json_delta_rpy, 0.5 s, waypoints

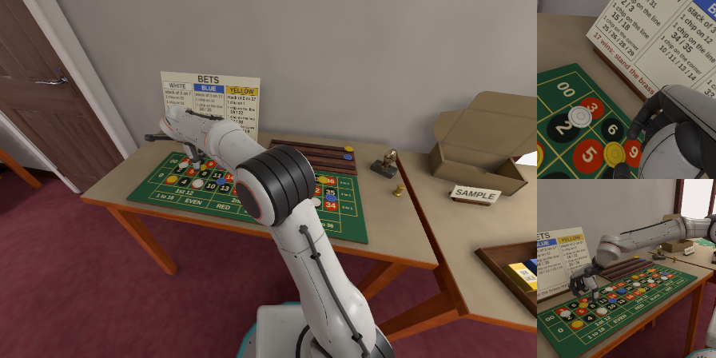R 680 436 41, 1 1 -100, 100 5 1, 23, tips 24 36 154, 24 97 157, 9 62 100, -14 59 87, -31 56 80. Base. Camera 25 157 565, 73 -1 -69, -2 -100 0

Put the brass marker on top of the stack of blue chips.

{"arm": {"position": {"x": -78.3, "y": -135.4, "z": 27.1}, "rotation": {"roll": 0.1, "pitch": -0.1, "yaw": -12.9}, "grip": 0.16, "thumb": {"thumb_x": -0.1, "thumb_y": 0.5, "thumb_z": 0.5}, "index": {"index_x": -0.8, "index_y": -0.4, "index_z": 0.1}, "middle": {"middle_x": 0.0, "middle_y": 0.0, "middle_z": 4.9}, "ring": {"ring_x": -0.4, "ring_y": -1.3, "ring_z": 6.6}, "little": {"little_x": 1.2, "little_y": -0.3, "little_z": 4.5}}, "base": {"forward": -0.1, "left": -0.2, "turn_left": 0.0}}
